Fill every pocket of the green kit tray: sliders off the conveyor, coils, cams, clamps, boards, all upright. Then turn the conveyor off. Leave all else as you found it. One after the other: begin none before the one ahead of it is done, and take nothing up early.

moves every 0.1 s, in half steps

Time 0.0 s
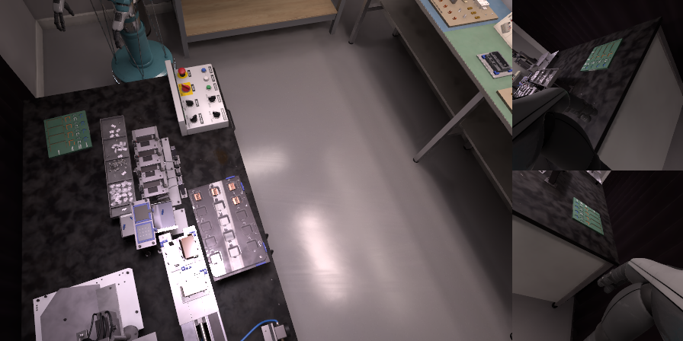C563 R271822627500600500480500402096t515488623i521606624m504606625e215790689 L346822602500600500520500598096t515512623i521394624m504394625e385806681

hold
Rm500498500
Ri498500500m500481499
Ri496500500m500456485
Ri495500500m501445462
Rm502459456
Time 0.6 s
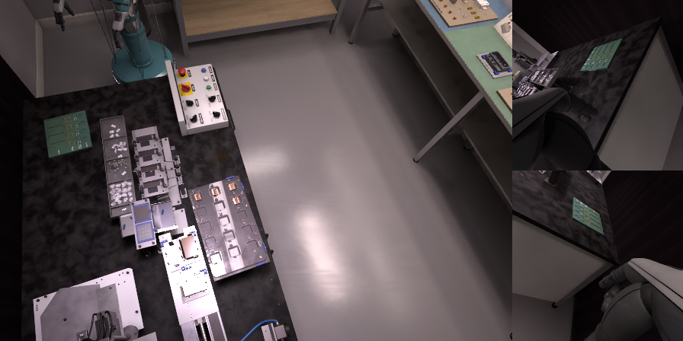C563 R271822627500600500480500402076t515488623i517605624m505553599e215790689 L346822602500600500520500598096t515512623i521394624m504394625e385806681

Ri498500500m502482469
Rm501496487
Rm500499494
Ri499499500m500500495
R494490500t500506501i499494501 L510492499
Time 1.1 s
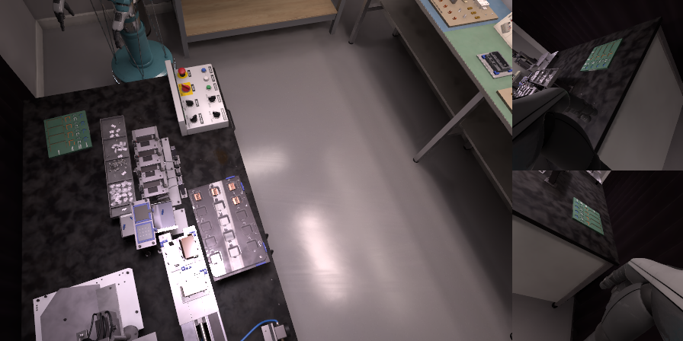C563 R271822627500600500480500402072t515488623i515605624m506543576e215790689 L346822602500600500520500598096t515512623i521394624m504394625e385806681

R484474501t500511501i500489501 L524482499
R470452500t500512501i500486501 L545468499
R458432499t500513500i500487500 L564454498
R443422498t500512500i500487500 L578444501
R434416499t500513500i500488500 L586440504
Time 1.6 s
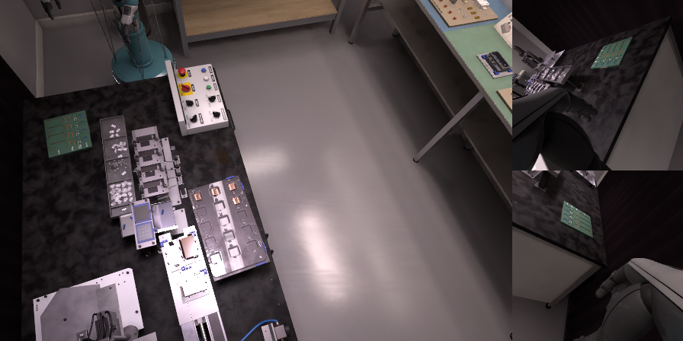C563 R260806627500600500480500402041t515507624i515583625m506544574e208784689 L362811602500600500520500598096t515512623i521394624m504394625e393803679

R424418500t500513500i500487500e445446505 L592440510
R417424499t500511500i500488500 L594440516
R412438500t500510500i500488500 L595444523
R412454500t500509500i500488500 L595448528e566468518
R422472499t500509500i501489500 L595454537e588454535
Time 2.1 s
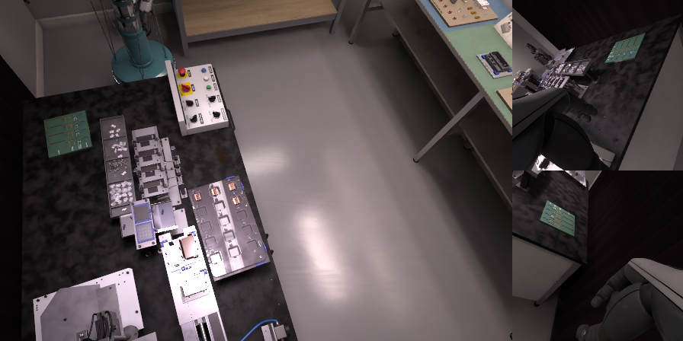C563 R237789627500600500481500402016t515523624i515565626m506543574e193770695 L387796608500600500520501598096t515512623i521394624m504394625e409797681

R439488499t500510500i500494500 L592458545e586450551
R463496499t500508500 L589464554e569456564
R483498499t501509498i502489497m500500499 L586470562e544468571
Rt500501500i500498500m500500501 L579478566e529476577
Rt500502499i500498499 L570486569e509486574
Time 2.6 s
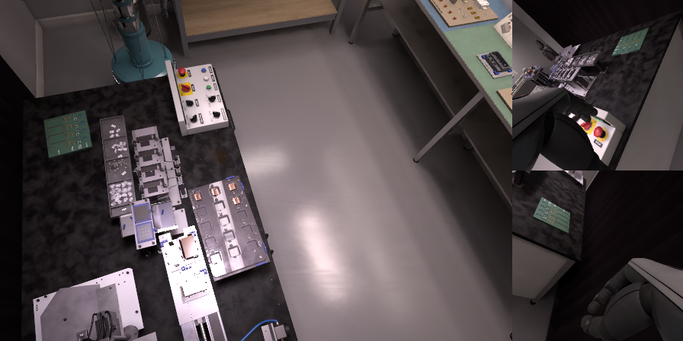C563 R231788627500600500481500402000t516534624i517555624m506543574e188766701 L408788622500600499520501598096t515512623i521394624m504394625e425787698

Rt501513496i502490496m500500498 L556494563e499492564
Rt500501501i500502501m500501500 L540498548e500490555
Rt500502500i500498500m500500499 L523500528e503488538
Rt500501500m500500497 L511502512e502492517
Rt499497501i499504501m500500501
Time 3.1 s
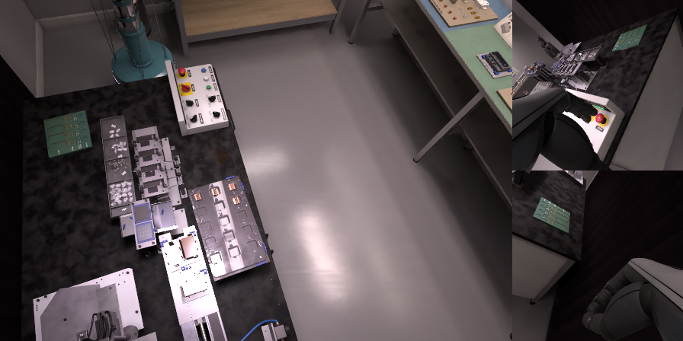C563 R231788627500600500480500402000t516538623i517553624m506544573e188766701 L417787633500600500520500598096t515512623i521394624m504394625e425785711

hold
Rm500500502
R500506500t500499500e501510499 L500506500e503502500
R500522500e504530496 L499520499e504512504
R501540499i500501500e506550495 L499538499e503526506
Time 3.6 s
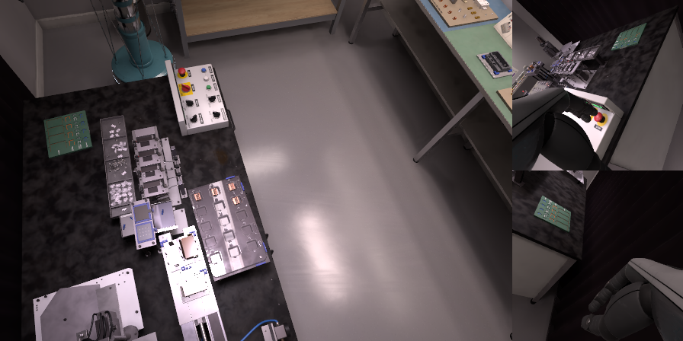C563 R231792627500600500480500402001t515535624i516558625m506544574e189769701 L417790633500600500520500598096t515512623i521394624m504394625e425786711

R500550497e506560495 L499548499e500536508
R499552499e506562497 L500552500e497540508
R499548501e504558496 L501548501e497538508
R501538501e503554492 L501538501e501534504
R501520501e503540489 L500522500e506522500
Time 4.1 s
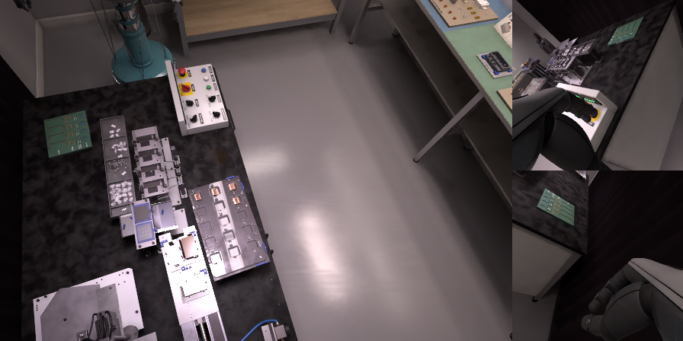C563 R231804627500600500480500402001t515535624i516559625m506544574e190785700 L417802633500600500520500598096t515512623i521394624m504394625e425796713

Re503518492
hold
hold
hold
hold
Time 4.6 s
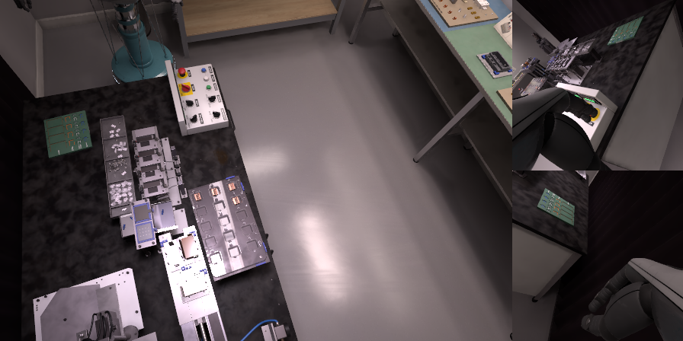C563 R231804627500600500480500402001t515535624i516559625m506544574e190787699 L417803633500600500520500598096t515512623i521394624m504394625e425796713

B502501501
B508506502
B516512504
B524518507
B532523509
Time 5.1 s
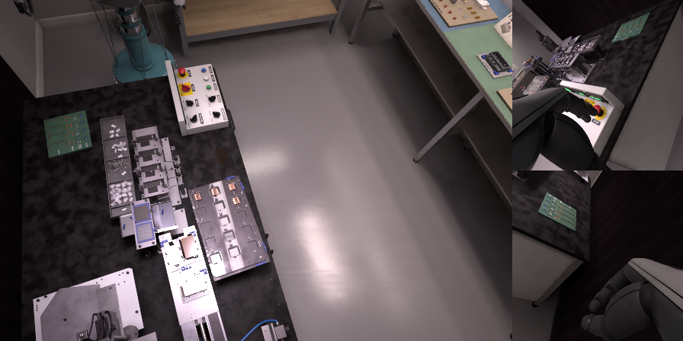C563 R237804616500600500482500402001t515535624i516559625m506544574e194787690 L423802625500600500518500598096t515512623i521394624m504394625e429797707

B539528511
B544532512
B548536513
B551538514
B552539515
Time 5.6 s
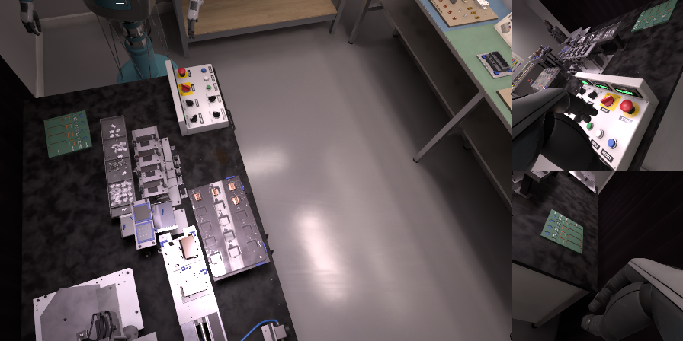C563 R254804587500600500486500401001t515535624i516559625m506544574e209787656 L439803604500600500514500599096t515512623i521394624m504394625e443797685

L500500500 B552539515
B551538514
B549536514
B546533513
B541530511
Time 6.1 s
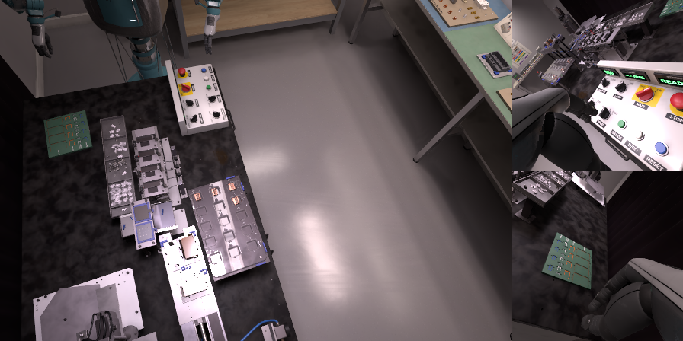C563 R277804552500600500492500400001t515535624i516559625m506544574e228787619 L461803580500600500508500600096t515512623i521394624m504394625e460797660

B535526510
B528521508
B520515506
B512509503
hold
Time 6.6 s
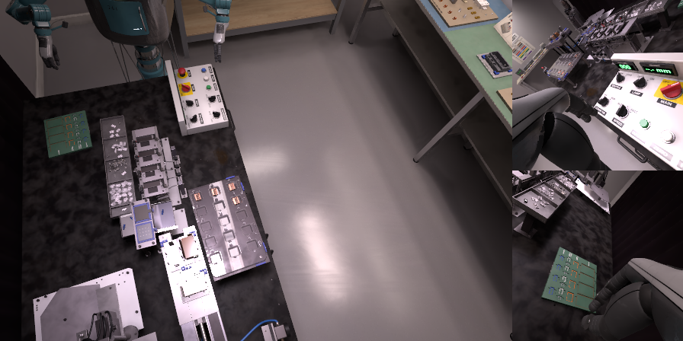C563 R289804535500600500495500400001t515535624i516559625m506544574e238787601 L472803568500600500506500600096t515512623i521394624m504394625e469797649

hold
hold
hold
hold
hold
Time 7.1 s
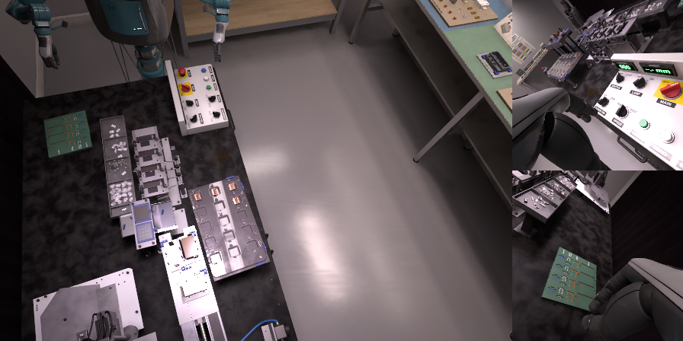C563 R289804535500600500495500400001t515535624i516559625m506544574e238787601 L472803568500600500506500600096t515512623i521394624m504394625e469797649

hold
R488500487500496500500
R475504471500492500500
R462518454500486500500
R454534439500480500500
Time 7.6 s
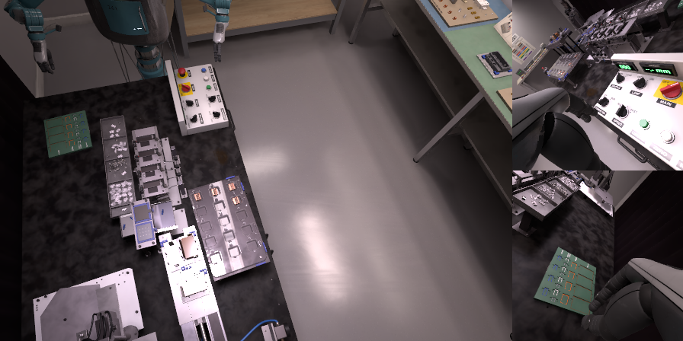C563 R284805530500600500501500400001t515535624i516559625m506544574e237786602 L472803568500600500506500600096t515512623i521394624m504394625e469797649

R451548428500478500500
R456556418500478500500
R470562413497476500500
R483566412497476500500
R500568412499476501500
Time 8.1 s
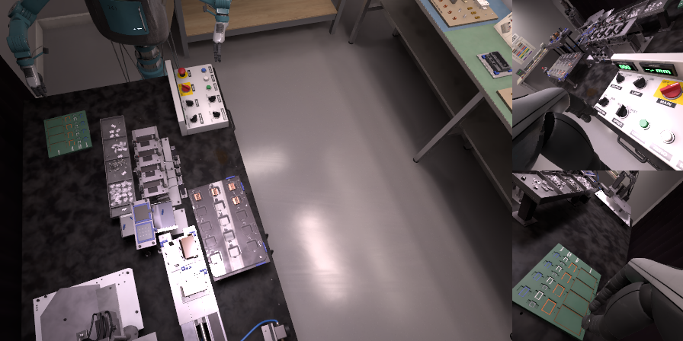C563 R274822506500600501524501403001t515535624i516559625m506544574e241789596 L472803568500600500506500600096t515512623i521394624m504394625e469797649

R517568413499476501500
R531568416499482501500
R541568421497490500500
R546564429497494500500
R544558439
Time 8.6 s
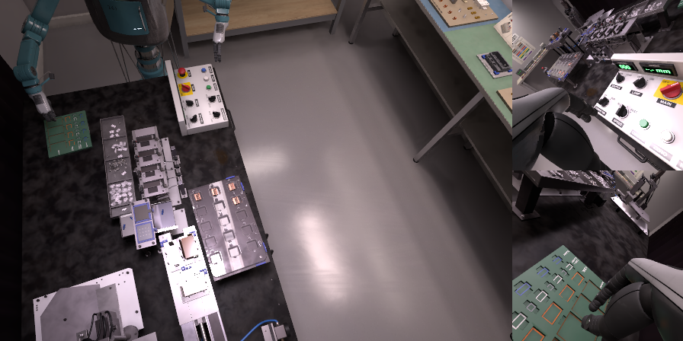C563 R282838487501600501535500406001t515535624i516559625m506544574e258792579 L472803568500600500506500600096t515512623i521394624m504394625e469797649

R537548454499500501500
R525538471
R513520485
hold
hold
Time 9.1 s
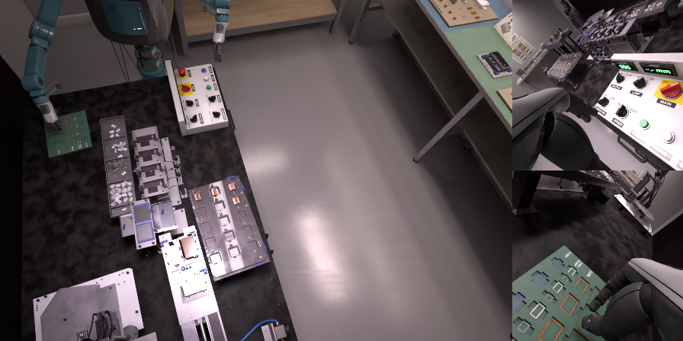C563 R288846480500600500535500406001t515535624i516559625m506544574e268792572 L472803568500600500506500600096t515512623i521394624m504394625e469797649

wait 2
Rt500495502i499507502
Rt499481503i498522503
Rt500465501i499537500
Rt500461497i499538496
Rt501470496i501526495
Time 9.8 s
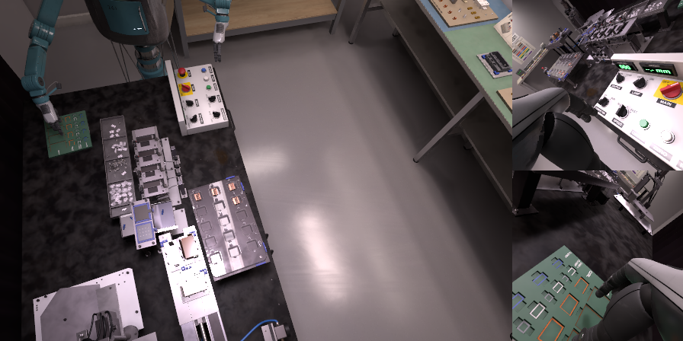C563 R288846480500600500535500406050t515504626i514594627m506544574e268792572 L472803568500600500506500600096t515512623i521394624m504394625e469797649

Ri501512497
hold
hold
R510514505t500502501i500497501
R517524509t500508501i500492502
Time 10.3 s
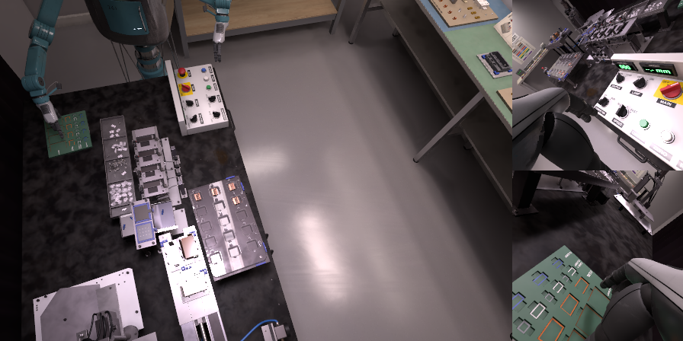C563 R288847480500600500535500406072t516488623i515606624m506544574e268792573 L472803568500600500506500600096t515512623i521394624m504394625e469797649

R514520509t500511501i500489501
Rt500513501i500487500
Ri500488494
Ri500487486
Rt500501497i501489483
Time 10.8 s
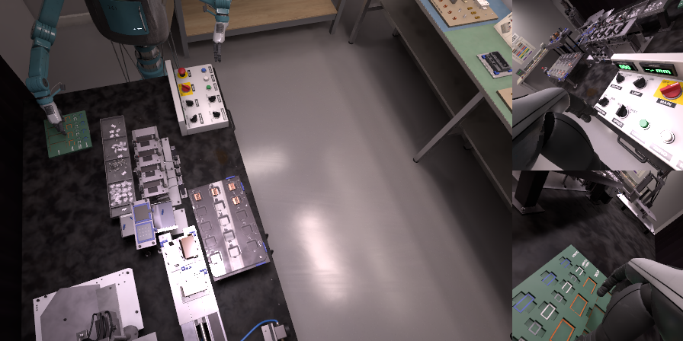C563 R290850481500600500535500406045t516503625i515584619m506544574e269794573 L472803568500600500506500600096t515512623i521394624m504394625e469797649

Rt500505493i501491489
Rt500510486i501490496
Rt500511484i501490499
Rt501510488i501494500
Rt501510494i501496500
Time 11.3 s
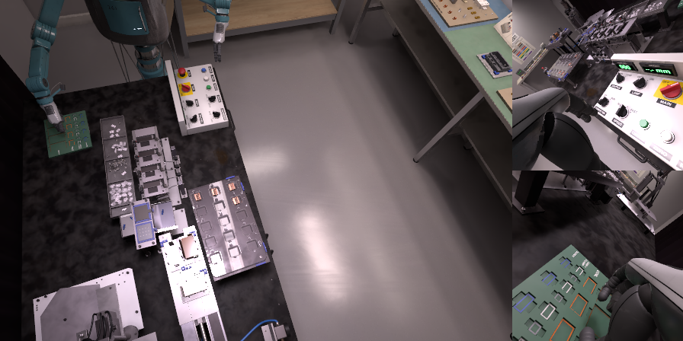C563 R290850481500600500535500406025t516516608i517568608m506544574e269794573 L472803568500600500506500600096t515512623i521394624m504394625e469797649

Rt501510498i500498500
Rt499501499i500498499
Rt500505498i501492496m500500498
Rt500499500i500499500m500500501
Rt501503500i500502501m500500501
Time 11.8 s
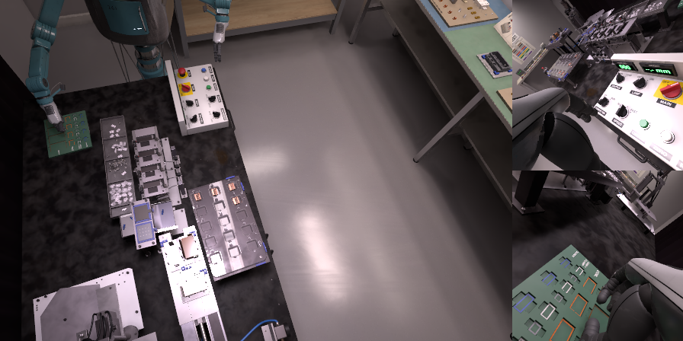C563 R290850481500600500535500406014t516524606i518563606m506544573e269794573 L472803568500600500506500600096t515512623i521394624m504394625e469797649

Ri500501501m500500501
Rt501508498i501493497m500500497
Rt500501500i499500500m499500500
Rt500500501i499503501m500500501
R503504500i499505502
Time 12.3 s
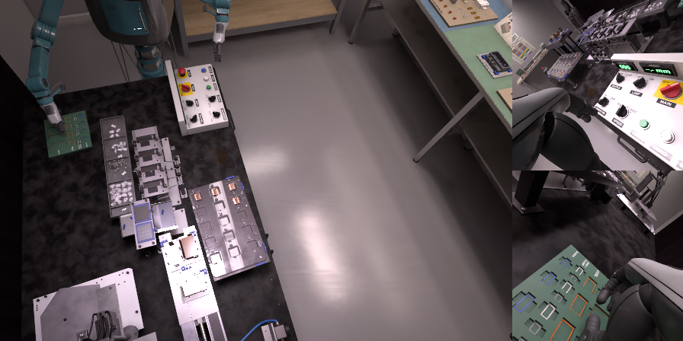C563 R290850481500600500535500406010t517529605i518563606m506544573e269794573 L472803568500600500506500600096t515512623i521394624m504394625e469797649

R510524505
R518544510
R515546510
R507536504
R501524501
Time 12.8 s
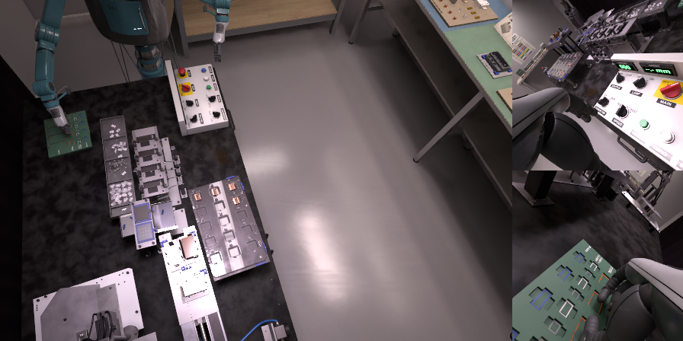C563 R293859483500600500535500406013t517527607i517566608m506544574e272797574 L472803568500600500506500600096t515512623i521394624m504394625e469797649

R500518500
R500512500
R500506500
R500504500
hold
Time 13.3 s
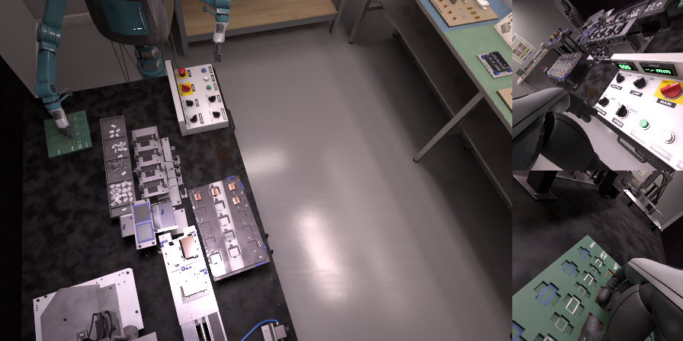C563 R293862483500600500535500406013t517527607i517566608m506544574e273797574 L472803568500600500506500600096t515512623i521394624m504394625e469797649

hold
hold
Ri500501500
R500502500
hold
R500502500
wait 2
Rt500505500i500496501
hold
R500504500i500495501
Ri501495500
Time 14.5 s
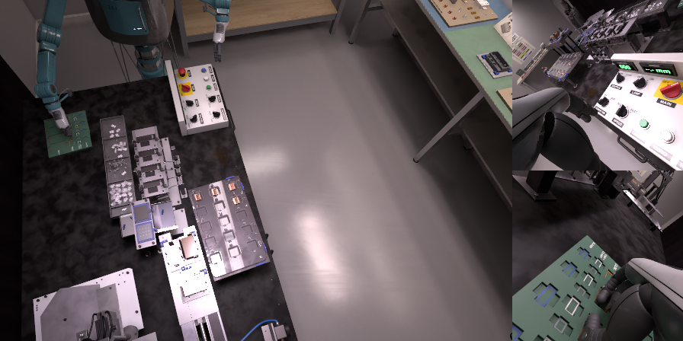C563 R293861483500600500535500406008t517531607i518564608m506544574e273797574 L472803568500600500506500600096t515512623i521394624m504394625e469797649

Rt500497500i501495500
Ri501495500
Ri500495500
Ri500495500
Rt500502499i500499499
Rt501504499i501497498m500500498
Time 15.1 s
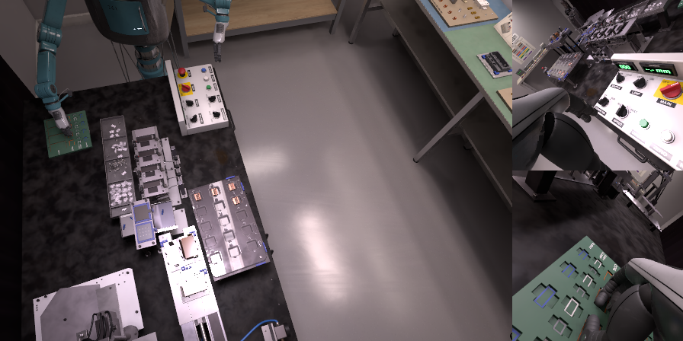C563 R293861482500600500535499406008t517529607i518558609m506544574e274797573 L472803568500600500506500600096t515512623i521394624m504394625e469797649

Rt501505498i501496497m500500497
Rt501505498i501494497m500500497
Rt500505498i501493497m500500497
Ri501492497m500500497
Rm500500497
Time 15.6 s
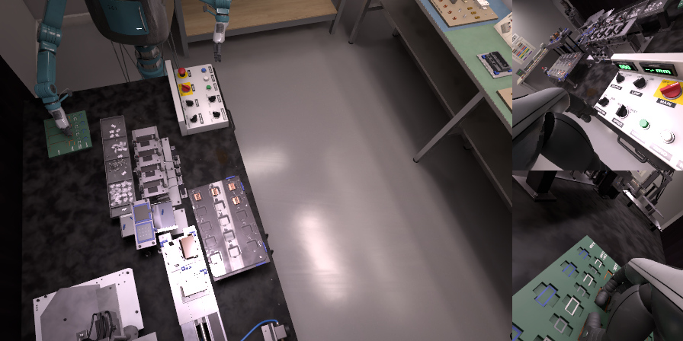C563 R293861483500600500535500406005t517532606i518560608m506544570e273797574 L472803568500600500506500600096t515512623i521394624m504394625e469797649

Rt501505497m500500497
hold
Rm500500497
hold
Rm500500497
hold
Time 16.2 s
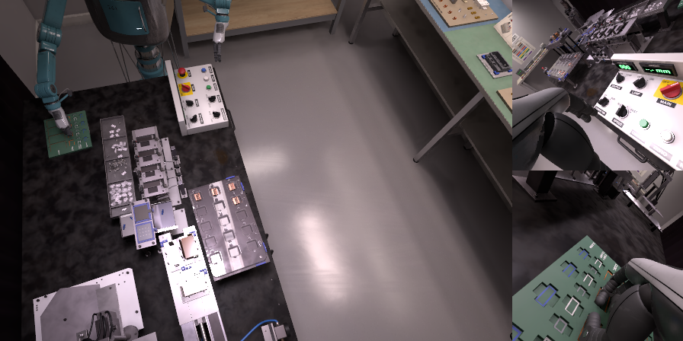C563 R293861483500600500535500406005t517532607i518560608m507544564e273797574 L472803568500600500506500600096t515512623i521394624m504394625e469797649

Rt501508496i502488494m500501498
Rt501510495i503487493
Rt501511494m500501500
R500508503i502486492
hold
hold
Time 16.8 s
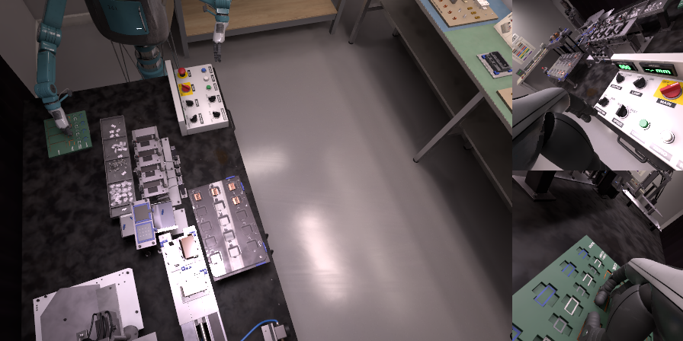C563 R293861483500600500535500406005t518532607i519560609m507545563e273797574 L472803568500600500506500600096t515512623i521394624m504394625e469797649

hold
hold
R499502501
hold
R500500503
R498496504
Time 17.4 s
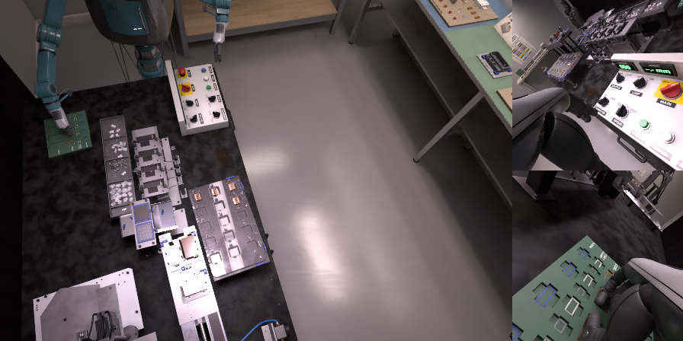C563 R293861483500600500535500406005t517532607i518559609m507545563e273797574 L472803568500600500506500600096t515512623i521394624m504394625e469797649

R499490501
R499482499
R500474497
R499472499
R500468500
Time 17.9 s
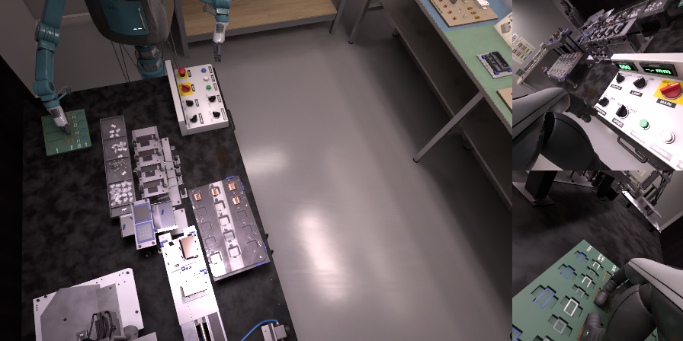C563 R293857483500600500535500406005t517532607i518559609m507545563e271797575 L472802568500600500506500600096t515512623i521394624m504394625e469797649

R500466500500498500500
R503470503500492500500
R504472507500484500500
R508470514500480500500
R511466520499478499500
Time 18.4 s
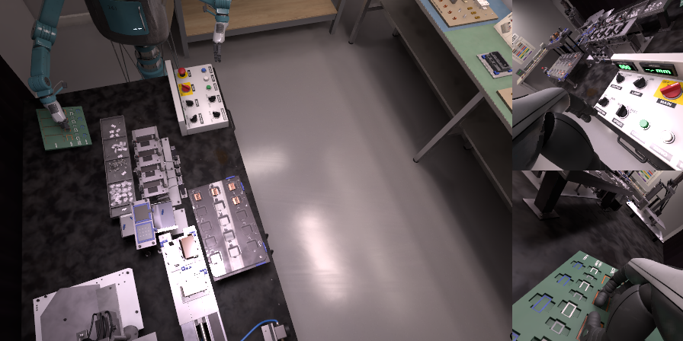C563 R294850485499600500544501410004t518533607i518559609m507545563e267795575 L472803568500600500506500600096t515512623i521394624m504394625e469797649

R515464530499478499500
R516464537501480499500
R518462543501480499500
R521462546500480500500
R524462549500480500500
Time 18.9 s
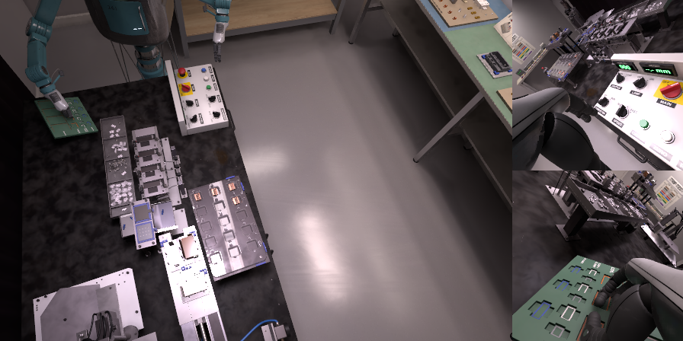C563 R298840495499600500560500420004t518533607i518559609m507545563e260795581 L472803568500600500506500600096t515512623i521394624m504394625e469797649

R525464550501480499500i503486490m500500499
R525464550501480499500
R524466552501482499500
R524466552500482497500
R525468553500482500500
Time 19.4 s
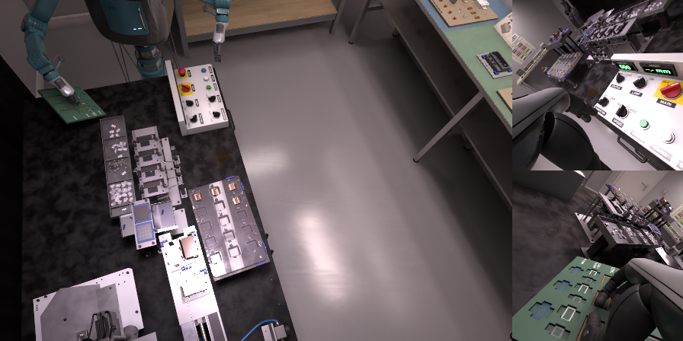C563 R304832507499600500572501431005t517533607i518559609m507545563e254795586 L472803568500600500506500600096t515512623i521394624m504394625e469797649

R525468553500482500500
R524470552501482499500
R523474547501484499500
R521476543501486499500
R519478540501486499500
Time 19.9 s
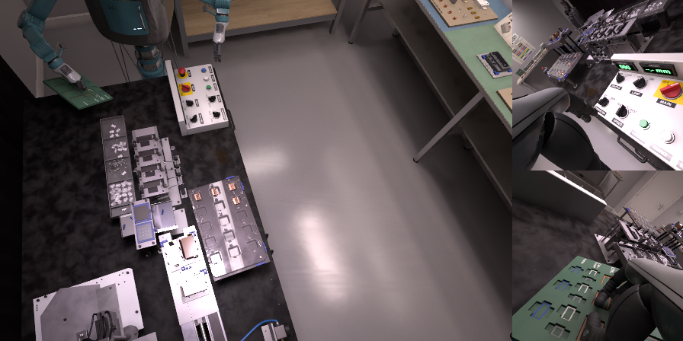C563 R310825521499600500582501443005t518533607i518559610m507545563e250794590 L472803568500600500506500600096t515512623i521394624m504394625e469797649

R516480537500486500500
R516482532499488499500
R515486527501488499500
R512488524501490499500
R508490520500492500500
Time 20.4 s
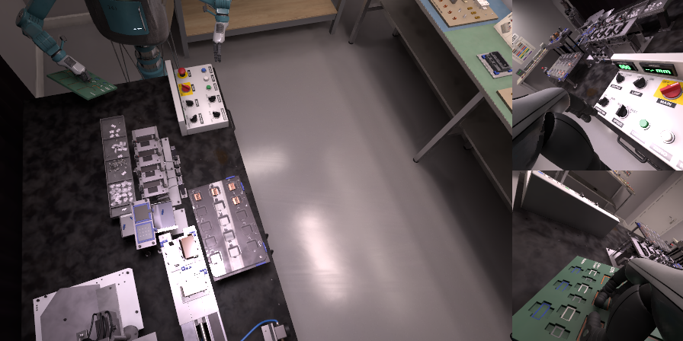C563 R314821530499600500589501454005t518532607i518559610m507545563e248793591 L472803568500600500506500600096t515512623i521394624m504394625e469797649

R507490516500494500500
R505492511501496499500
hold
R501498501
hold
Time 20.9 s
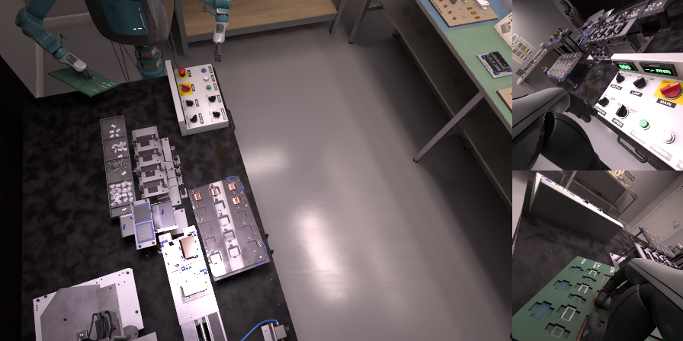C563 R315820533500600501590501457005t518532607i518559610m507545563e248793591 L472803568500600500506500600096t515512623i521394624m504394625e469797649

hold
R500494500
R499492501499498499500
R499486501
R500482500
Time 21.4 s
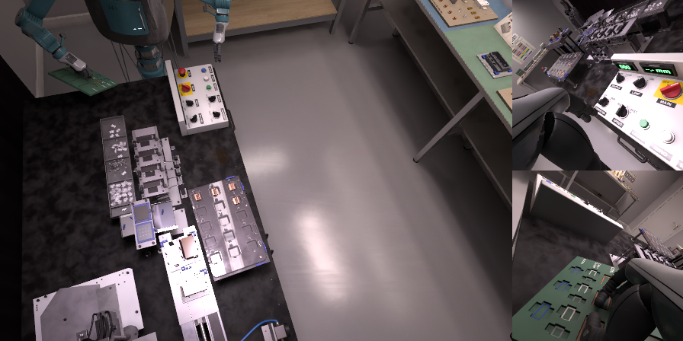C563 R315819533500600500591500458005t518532607i518559610m507545563e248793591 L472803568500600500506500600096t515512623i521394624m504394625e469797649

R500478500
R500476500
R500474500
R501472501
R501472501
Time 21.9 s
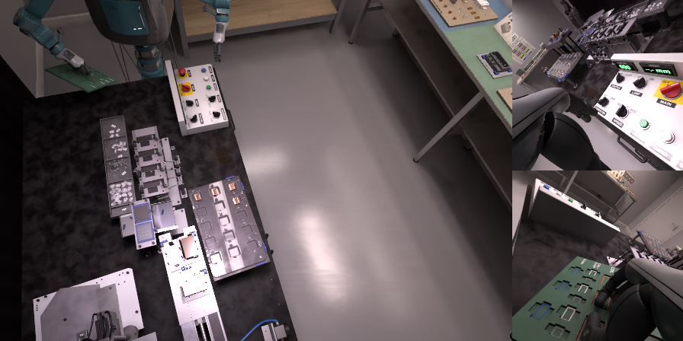C563 R315813533500600500591500458005t518532607i518559610m507545563e247791589 L472803568500600500506500600096t515512623i521394624m504394625e469797649

R500474500
R500478500
R501482499
R501486499t501510495i503485489
R500490500
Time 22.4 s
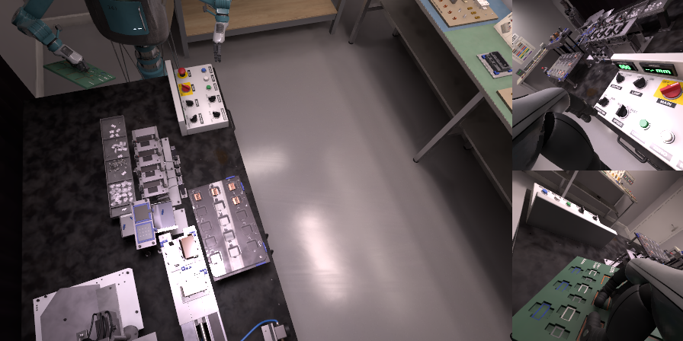C563 R316808533500600500591500458005t518532607i519559610m507545563e247789587 L472803568500600500506500600096t515512623i521394624m504394625e469797649

hold
hold
hold
R499502496
R499506490
